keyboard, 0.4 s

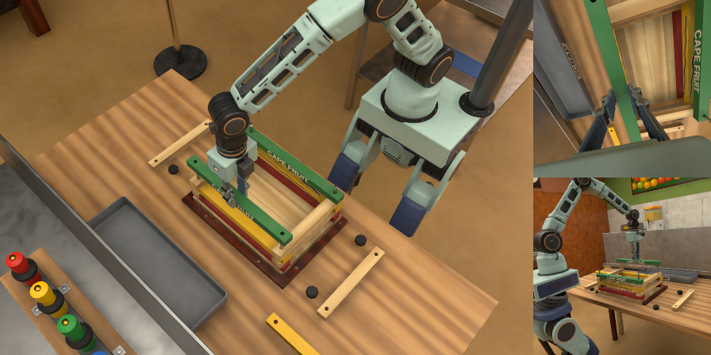R -80 967 639, 0 100 0, 69 1 72, 27. Base. Camera 1154, -1 81 58, 100 1 0

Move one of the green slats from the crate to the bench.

> d37 r30 s25 q8 x27
